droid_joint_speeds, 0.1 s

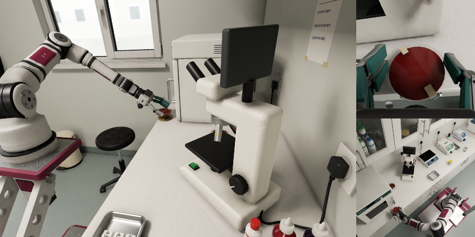R joints -18 67 -51 106 137 -14 -46, 684 -364 964, 2 -83 -56, -99 5 -12, 86. Torso joints 496. Camera -247 -666 1390, 87 21 -45, 21 -98 -6

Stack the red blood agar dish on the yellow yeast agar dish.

[0.02, 0.08, -0.01, -0.01, 0.00, 0.06, 0.05, 0.35, 0.000]
